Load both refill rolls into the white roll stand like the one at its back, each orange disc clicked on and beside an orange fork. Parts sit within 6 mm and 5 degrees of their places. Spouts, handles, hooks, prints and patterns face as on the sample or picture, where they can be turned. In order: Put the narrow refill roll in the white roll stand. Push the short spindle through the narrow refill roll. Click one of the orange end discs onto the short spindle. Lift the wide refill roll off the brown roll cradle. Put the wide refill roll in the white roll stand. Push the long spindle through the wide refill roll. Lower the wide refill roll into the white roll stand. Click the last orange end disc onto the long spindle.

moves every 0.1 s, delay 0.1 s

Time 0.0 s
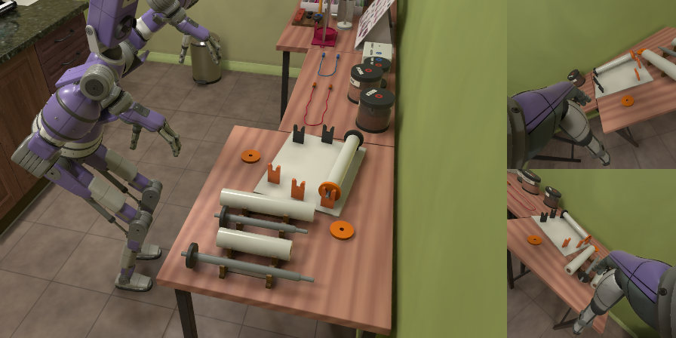C540 R437677485500600500600500494096t515488623i521606624m504606625r487607622e360680480 L458665587500600500400500506096t515512623i521394624m504394625r487393622e440636662

hold
R500498500 L500498500
R499493500e503497499 L499493500e504501497
R499486500e504492499 L499486500e507499495
R500481500500500499500e504486499 L500481500500500499500e505493495
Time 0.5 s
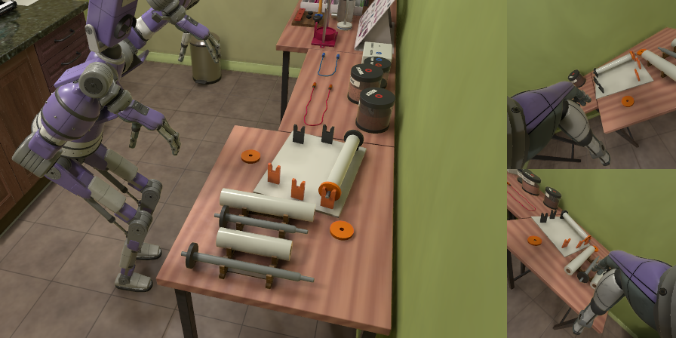C540 R437674485500600500600500494096t515488623i521606624m504606625r487607622e362679479 L457662587500600500400500506096t515512623i521394624m504394625r487393622e441636661

R500476500e505482499 L500476500e503489495
R499472500e506479499 L499472500e501486495
R499474500e503478500 L499474500e500484496
R500478500e499479500 L499478500e499483498
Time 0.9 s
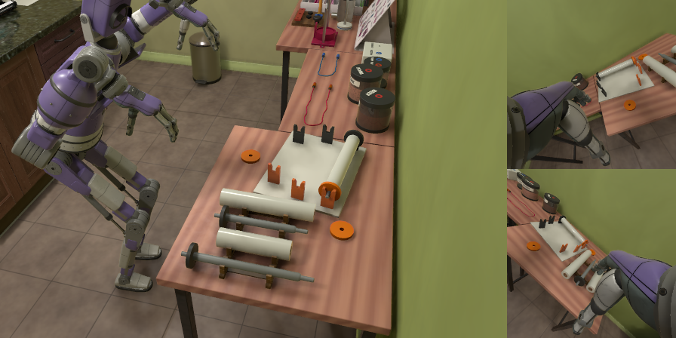C540 R437663485501600500600499494096t515488623i521606624m504606625r487607622e364670479 L457651587501600500400501506096t515512623i521394624m504394625r487393622e442630659

R500479500e498478500 L499479500e499483499
R499477500500500499500e498477500 L499476500500500499500e498482498
R499476500e497476500 L499476500e497481498
R499477500e496475500 L499478500e496481499
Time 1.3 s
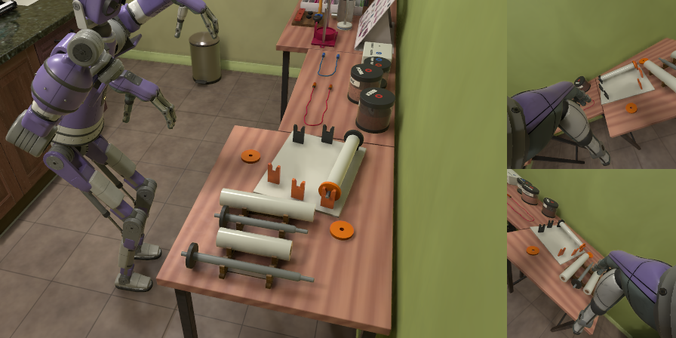C540 R437653485502600500600498494096t515488623i521606624m504606625r487607622e363660479 L457641587502600500400502506096t515512623i521394624m504394625r487393622e441622658

R500478500e496476500 L499479500e496482499
R500479500e496476500 L500479500e495483499
R500481500e495478500 L500481500e495484500
R499484500e494480500 L500483500e495485500
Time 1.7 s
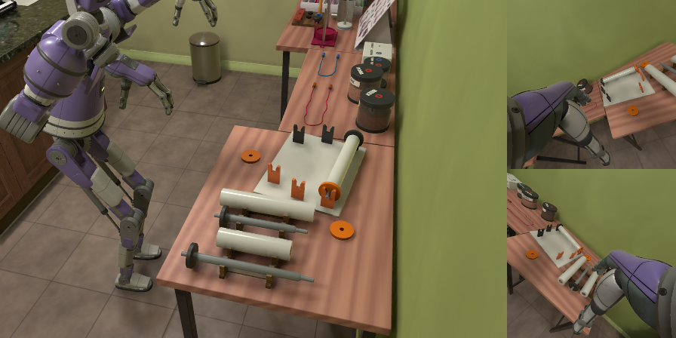C540 R436644485502600500600498494096t515488623i521606624m504606625r487607622e361650479 L456632587502600500400502506096t515512623i521394624m504394625r487393622e438614657

R499484500e494480500 L500484500e494486500
R500484500e494479501 L500484500e494488499
R501486500e493478501 L500486500e494490499
R502486500e492476501 L502487500e493492498
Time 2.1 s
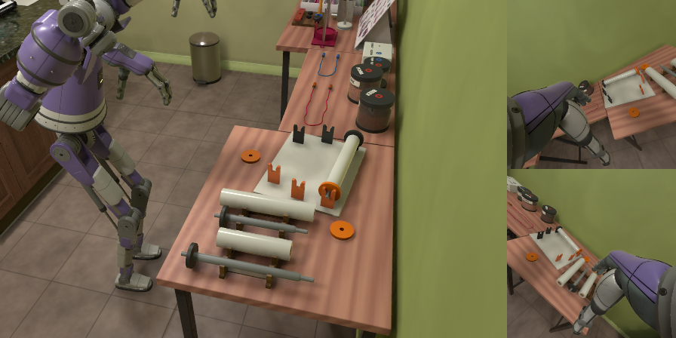C540 R436637485502600500600498494096t515488623i521606624m504606625r487607622e358641480 L456625587502600500400502506096t515512623i521394624m504394625r487393622e436609657

R502491500500500501500e490476501 L503492500500500501500e492495499
R503498500e493484501 L504500500500500502500e496502498
R503502500500500501500 L503503500e500506498
L502504500
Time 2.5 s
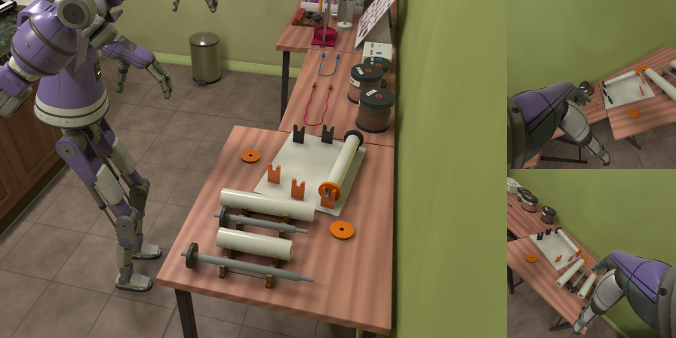C540 R438636485499600500600501494096t515488623i521606624m504606625r487607622e356633480 L458625587499600500400499506096t515512623i521394624m504394625r487393622e434609656

hold
hold
hold
B501499500
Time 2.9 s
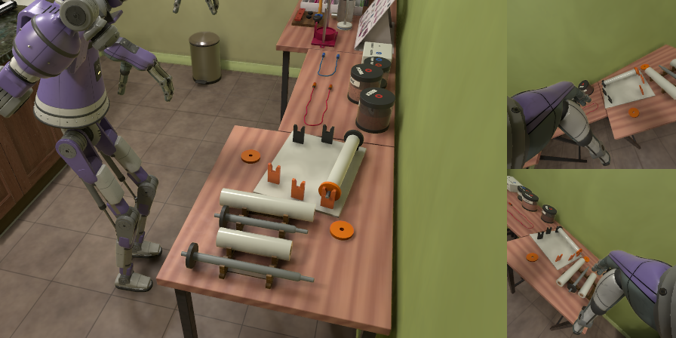C540 R437636485500600500600500494096t515488623i521606624m504606625r487607622e356634480 L457624587500600500400500506096t515512623i521394624m504394625r487393622e434609656

B503496500
B506492500
B510488500
B513484500
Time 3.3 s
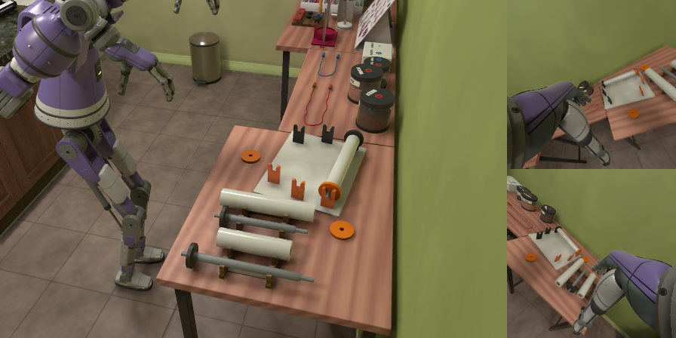C540 R439636482500600500600500494096t515488623i521606624m504606625r487607622e358634477 L459624584500600500400500506096t515512623i521394624m504394625r487393622e437609653

B516481500
B519478500
B521475500
B524471500
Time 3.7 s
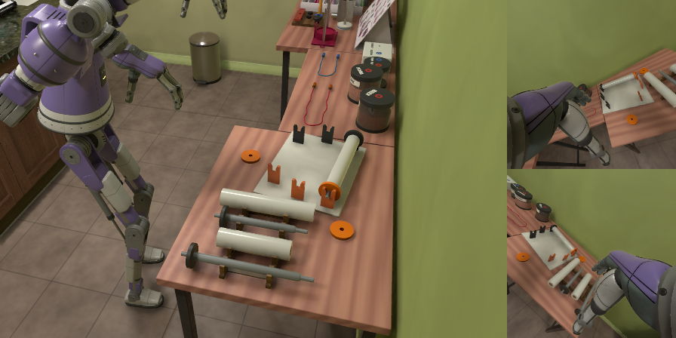C540 R447636472500600500600500494096t515488623i521606624m504606625r487607622e365634467 L467624575500600500400500506096t515512623i521394624m504394625r487393622e444609643

L501500498 B526469500
B527467500
B529465500
B531462500
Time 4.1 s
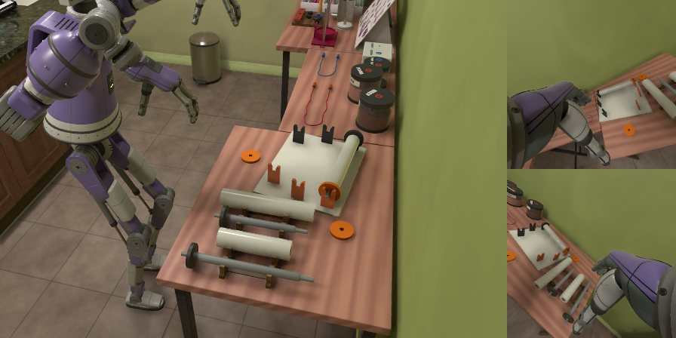C540 R459636455500600500600500494096t515488623i521606624m504606625r487607622e376634452 L479624558500600500400500506096t515512623i521394624m504394625r487393622e455609629

B532462500
B532461500
B532461500
B532461500
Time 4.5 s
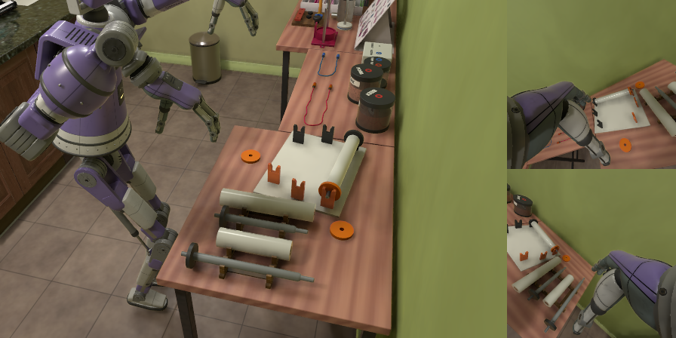C540 R472636437500600500600500494096t515488623i521606624m504606625r487607622e389634435 L492624540500600500400500506096t515512623i521394624m504394625r487393622e467609611

B532462500
B531462500
B530463500
B529465500
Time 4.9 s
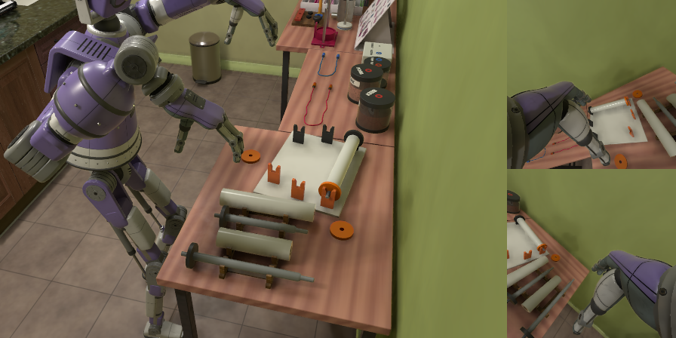C540 R483636422500600500600500494096t515488623i521606624m504606625r487607622e401634418 L503624525500600500400500506096t515512623i521394624m504394625r487393622e480609594

B528467500
B525469500
B523472500
B521475500
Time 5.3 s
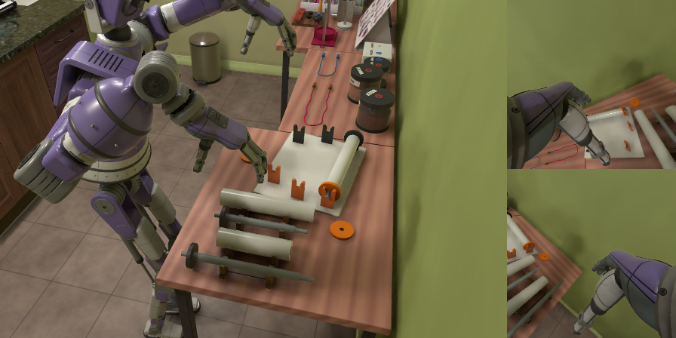C540 R493636408500600500600500494096t515488623i521606624m504606625r487607622e411634404 L513624511500600500400500506096t515512623i521394624m504394625r487393622e490609580

B518478500
B516481500
B513485500
B509489500
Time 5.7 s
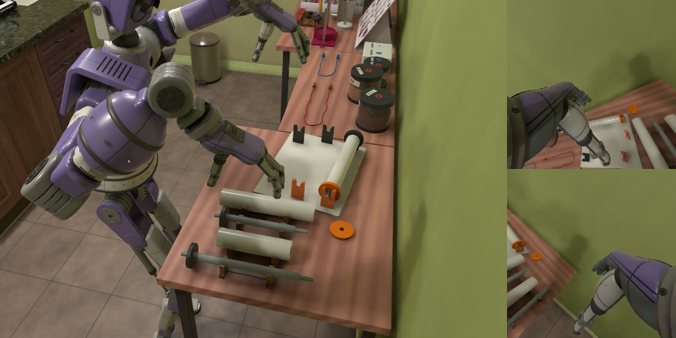C540 R500636399500600500600500494096t515488623i521606624m504606625r487607622e418634395 L520624502500600500400500506096t515512623i521394624m504394625r487393622e496609571

B506493500
hold
hold
hold
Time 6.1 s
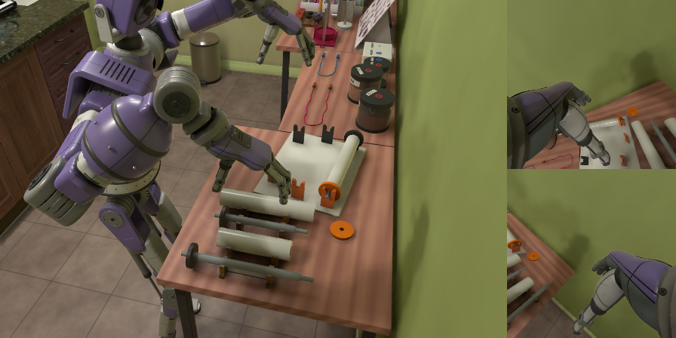C540 R501636398500600500600500494096t515488623i521606624m504606625r487607622e419634393 L521624500500600500400500506096t515512623i521394624m504394625r487393622e498609569

hold
hold
hold
hold
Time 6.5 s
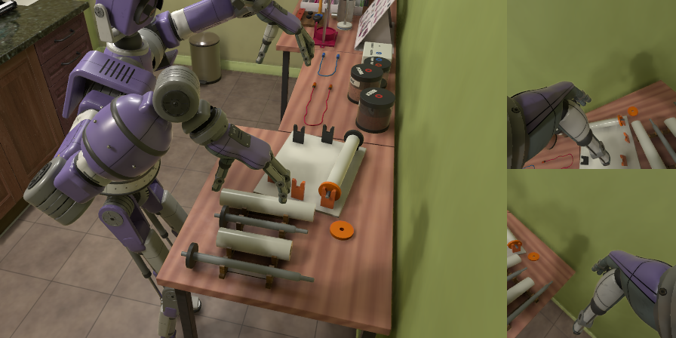C540 R501636398500600500600500494096t515488623i521606624m504606625r487607622e419634393 L521624500500600500400500506096t515512623i521394624m504394625r487393622e498609569

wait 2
R500500499
R500501498
R500502496501501500500
R499502494
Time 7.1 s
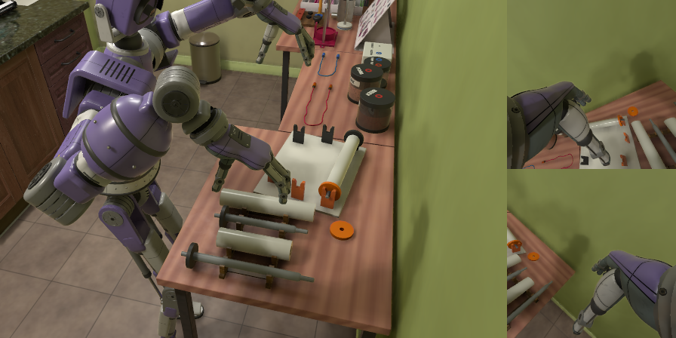C540 R501636397500600500600500494096t515488623i521606624m504606625r487607622e419634393 L521624500500600500400500506096t515512623i521394624m504394625r487393622e498609569

R499503493502502500500
R500504492502502499500
R500505491502502499500
R500506490503501500500e500507500
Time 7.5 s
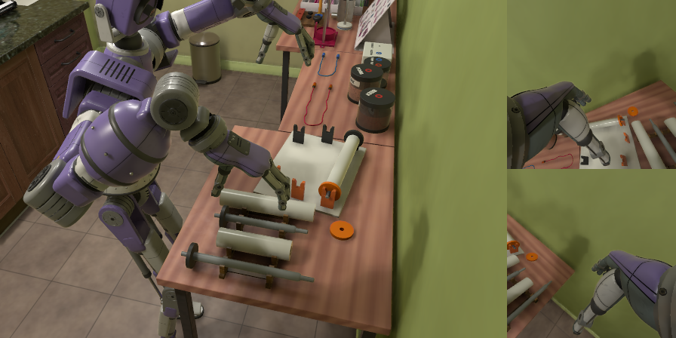C540 R501638394501600504600499491096t515488623i521606624m504606625r487607622e418636393 L521624500500600500400500506096t515512623i521394624m504394625r487393622e498609569

R501507490503501500500e501506500
R503508490503502500500e504510500 Le500501499
R504507490503502499500e505509501
R506510490504501499500e507512501
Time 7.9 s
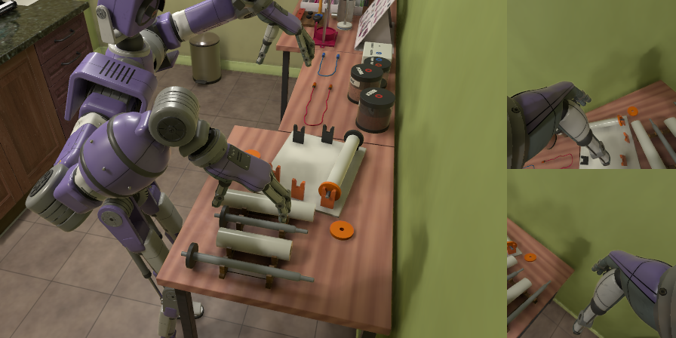C540 R501639391502600507599499489096t515488623i521606624m504606625r487607622e419639393 L521623500500600500400500506096t515512623i521394624m504394625r487393622e498609569

R508513492504500500500e507512501
R509511494503500500500e507510501
R510510495503500500500e510508501
R512509497503499500500e513507501
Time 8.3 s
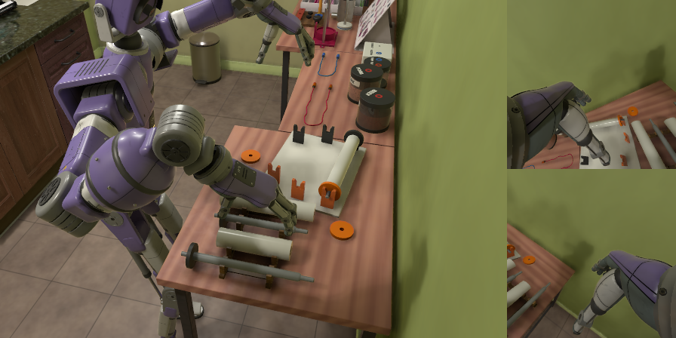C540 R505645387502599513599500489096t515488623i521606624m504606625r487607622e423643393 L521624500500600500400500506096t515512623i521394624m504394625r487393622e498610569

R514508499502498500500e514507502
R515506501502498499500e514506502
R517504502501497499500e515502502
R518504503500497500500e517500502
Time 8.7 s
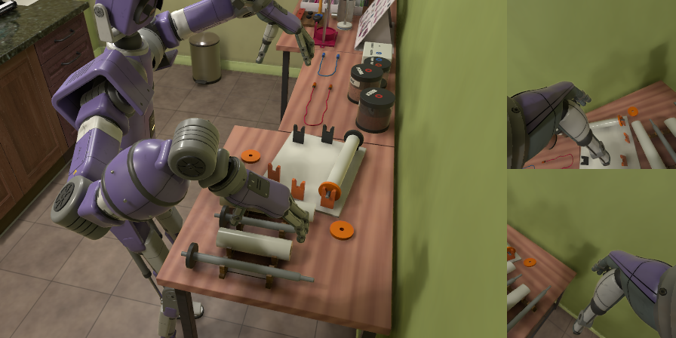C540 R510648387502599517600500491096t515488623i521606624m504606625r487607622e429645394 L521623500500600500400500506096t515512623i521394624m504394625r487393622e498610569

R518500504499497500500e517496502
R518498506499497500500e517495503
R518495506498497500500e517493503
R517494505497497500500e515492503
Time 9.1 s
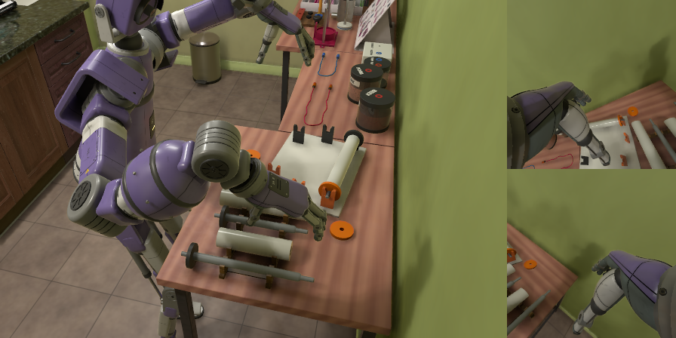C540 R518648389501599516600500496096t515488623i521606624m504606625r487607622e437643395 L521623500500600500400500506096t515512623i521394624m504394625r487393622e498609569

R516494505497497500500e514492503
R514490504497497499500e512489503
R512489504496498500500e511487503
R510489503496499500500e510488503
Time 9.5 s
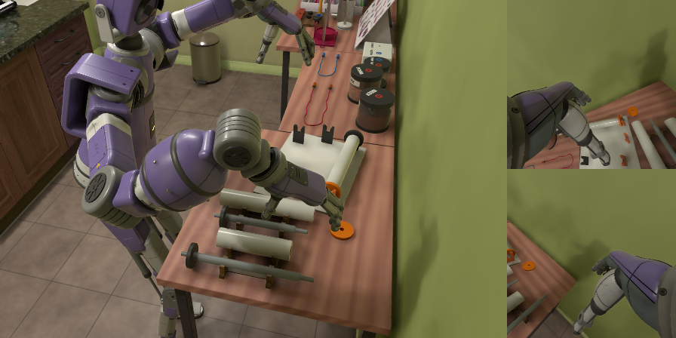C540 R525644391500599511600500501096t515488623i521606624m504606625r487607622e443638397 L521623500500600500400500506096t515512623i521394624m504394625r487393622e498609569

R509489502496499500500e509489503
R508489501496499499500e507488502
R507490501496499499500e505490502
R505491501496499500500e505493503
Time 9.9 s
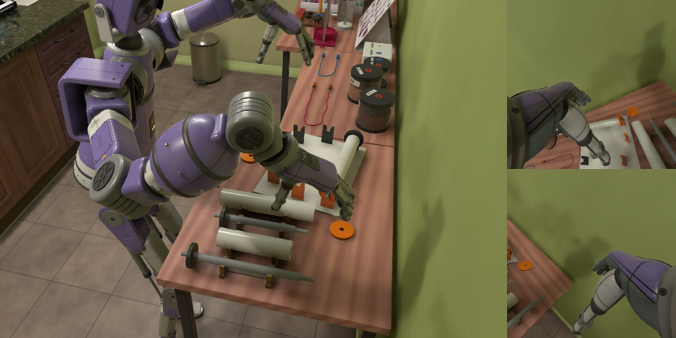C540 R528640392500600505600500502096t515488623i521606624m504606625r487607622e446634398 L521624500500600500400500506096t515512623i521394624m504394625r487393622e498610569

R504491500497499500500e504493503
R503494500498500500500e501492501
R502496500498500500500e501497501
R500497499e501500501
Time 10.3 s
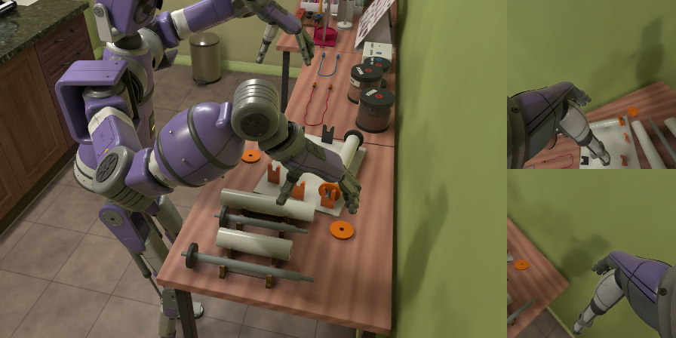C540 R530637392500600501600500503096t515488623i521606624m504606625r487607622e447631399 L521624500500600500400500506096t515512623i521394624m504394625r487393622e498610569

Re500499500
hold
hold
hold
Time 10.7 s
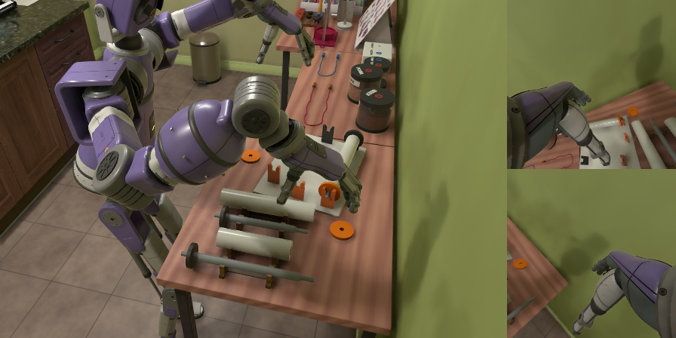C540 R530636391500600500600500503096t515488623i521606624m504606625r487607622e447631399 L521624500500600500400500506096t515512623i521394624m504394625r487393622e498610569

L498507496500504500500t500498501i500502501m500502500r500502500e499498504
L496515491500509500500t500493501i500507501m500508500r500508500e499498508
L495522487500513500500t500489501i500511501m500512500r500512500e499499510
L494528484500516500500t500487500i500513500m500512500r500512500e499500510
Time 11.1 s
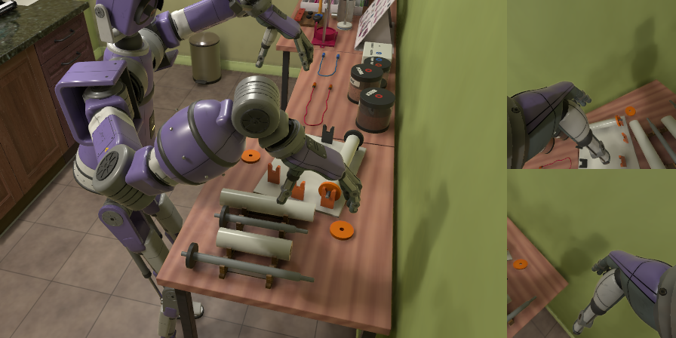C540 R530636391500600500600500503096t515488623i521606624m504606625r487607622e447631399 L520628498500600500401500515092t515507624i521400626m504399625r488399622e498609572

L493530483500518500500t500497500i500501500m500501500r500505500e501504508
L492532482500519500500t500486501i500507501m500504500r500505500e504513505
L492533482499519500500t500497500i500504500m500505500e507520501
L492531481499519500500t500489500i500506500m500504500r500503500
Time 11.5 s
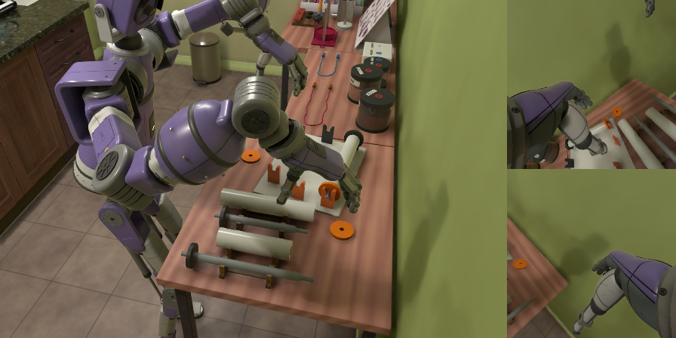C540 R530636391500600500600500503096t515488623i521606624m504606625r487607622e447630399 L517641490500600501408500540070t515494625i521410626m504407625r488409622e499613574

L493534481500519501500t500503499i500497499
L492532481500520500500i500499500m500501500
R500500500 L492532482500519500500
L493531482499519500500t500502500i500501500
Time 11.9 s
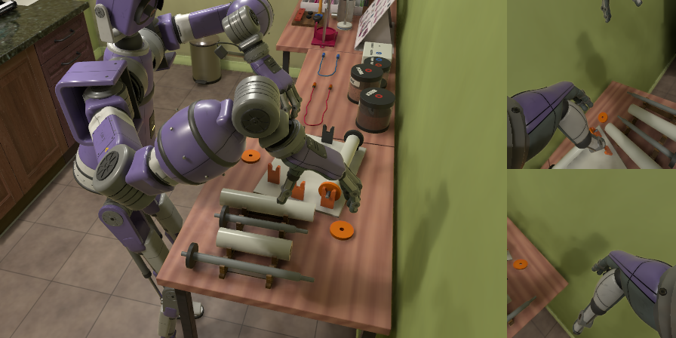C540 R530636391500600500600500503096t515488623i521606624m504606625r487607622e447631399 L513655482500600501424500565069t515494624i521410626m504410625r488410622e502624572

L493532482499519500500
L492533482500519500500
L492532481500518500500e501520492
L492532481500519500500e501519491
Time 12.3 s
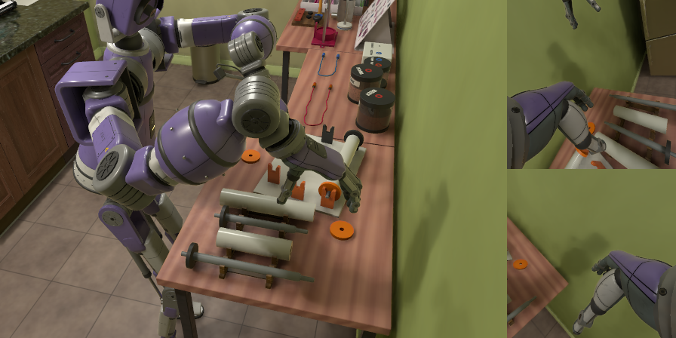C540 R530636392500600500600500503096t515488623i521606624m504606625r487607622e447631399 L510670473500600500448500585069t515495624i521411626m504411625r488410622e503634569

L493531482500519500500
L492533482500519501500
L493531481499518500500
L493532481499518500500
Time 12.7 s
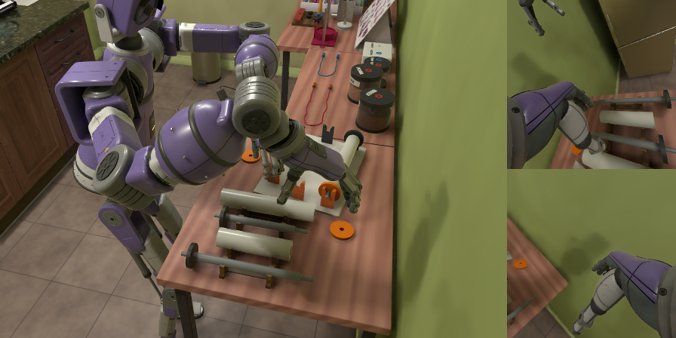C540 R530636392500600500600500503096t515488623i521606624m504606625r487607622e447631399 L506684465500600500474500596069t515495624i521411626m504411625r488410622e503643563

L492533482500519500500
L492534482500519500500
L493535482500519500500
L493538482500519500500
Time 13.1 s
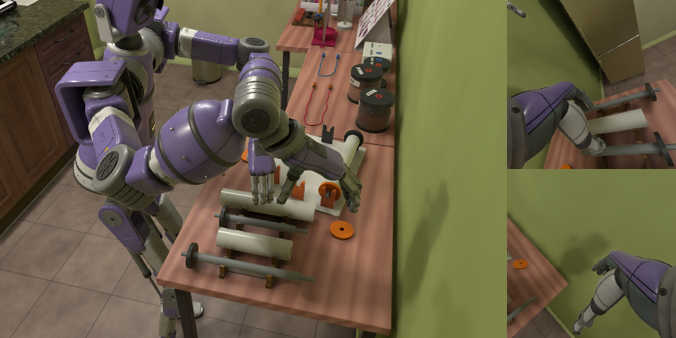C540 R530636392500600500600500503096t515488623i521606624m504606625r487607622e447631399 L504696458500600500498500600069t515495624i521411626m504411625r488410622e501652555

L493539483499518500500
L494536485499515499500e490518480
L496529490500510499500
L498520495
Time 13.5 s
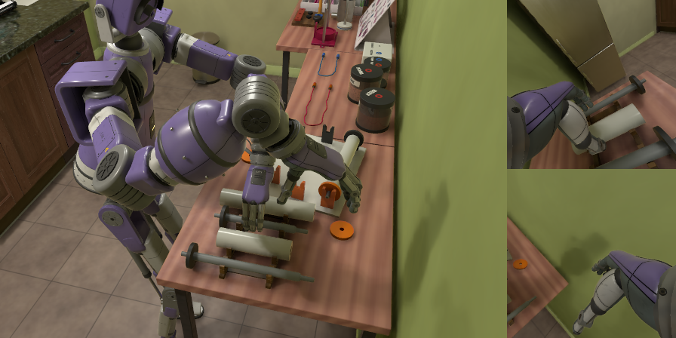C540 R530636391500600500600500503096t515488623i521606624m504606625r487607622e447631399 L501712452500600500522500598069t515495624i521411626m504411625r488410622e497660547

L499512499500502500500
hold
hold
hold
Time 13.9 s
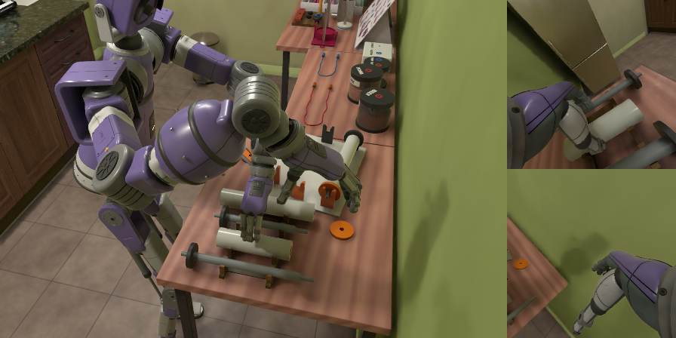C540 R530636392500600500600500503096t515488623i521606624m504606625r487607622e447631399 L500716451500600500525500597069t515495624i521411626m504411625r488410622e496662546

L501510498
L501520496500499500500
L501527496
L501528498
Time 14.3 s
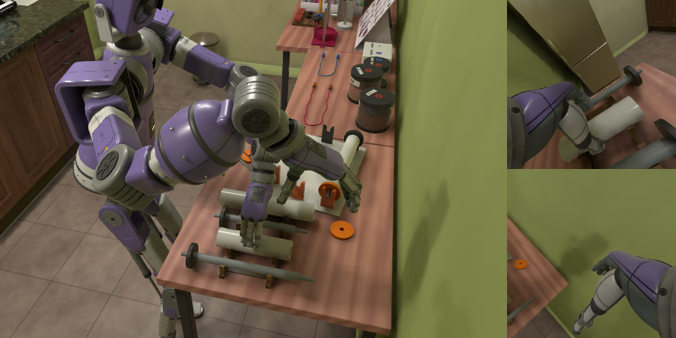C540 R530636392500600500600500503096t515488623i521606624m504606625r487607622e447631399 L501723450500600500524500597069t515495624i521411626m504411625r488410622e494666544

L500530500
L500529500
L500523500
L500517500
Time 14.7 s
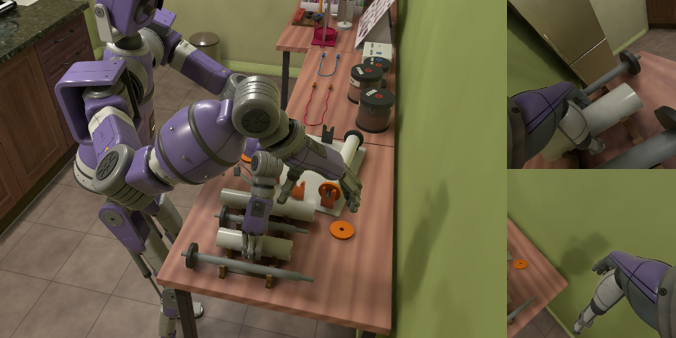C540 R530636392500600500600500503096t515488623i521606624m504606625r487607622e447631399 L501736450500600500524500597069t515495624i521411626m504411625r488410622e490672542

L500509500
hold
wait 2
Rt500505501i500495501m500494500r500495500 L500500500t500494500i500504500m500505500r500505500
Rt500511501i500489501m500489500r500489500
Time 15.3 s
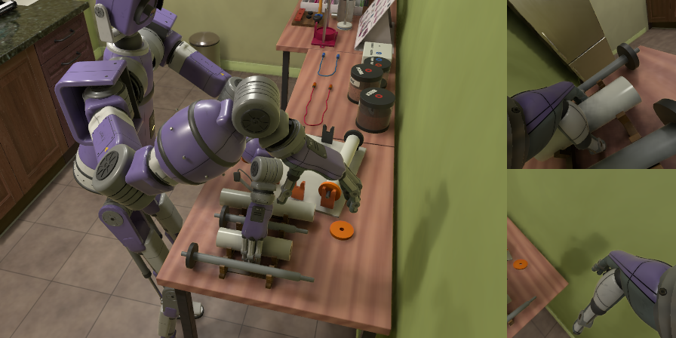C540 R530636392500600500600500503096t515489623i521604625m504605625r487605622e447631399 L501738450500600500524500597067t515494624i521412626m504412625r488412622e489673541

Rt500511501i500488501m500488500r500488500 Lt500495500i500504500m500505500r500505500
Rt500512500i500488500m500488500r500488500 Lt500495500i500504500m500505500r500505500
Rt500512500i500489500m500488500r500488500 Li500505500m500505500r500505500
Rt500512500i500489500m500488500r500488500 Lt500496500i500505500m500505500r500505500
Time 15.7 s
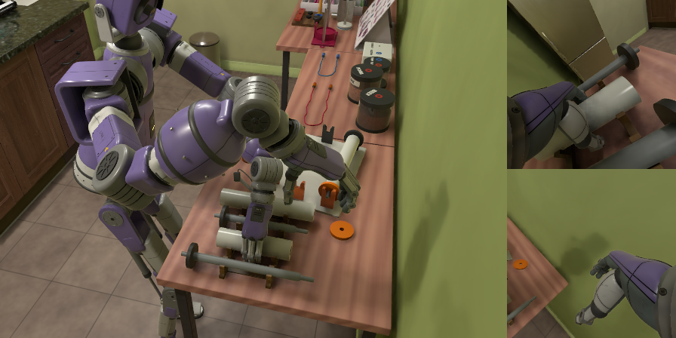C540 R530636392500600500600500503072t515503624i521589626m504591625r488591622e447631399 L501738450500600500524500597055t515488624i521417626m504418625r488418622e489673541

Rt500512500i500489500m500488500r500488500 Lt500496500i500505500m500505500r500505500
Rt500511500i500490500m500489500r500490500 Lt500496500i500505500m500505500r500505500
Rt500507499i500496499m500498499r500495500 Lt500496500i500505500m500505500r500505500
Rt500499500i500498500m500499500 Lt500496500i500505500m500505500r500505500
